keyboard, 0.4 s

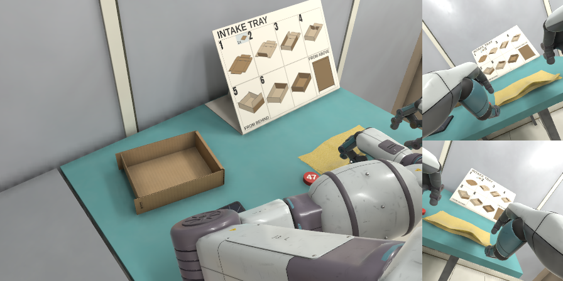R 494 634 772, -33 88 34, -46 -46 76, 22, tips 22 27 154, 23 86 155, 9 54 93. L 334 636 660, -20 88 42, 54 46 -70, 23, tips 21 -27 154, 22 -86 155, 9 -54 93. Base. Camera 710, 0 65 76, 100 1 0

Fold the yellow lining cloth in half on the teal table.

R> r2 s1 x2 L> r1 x3
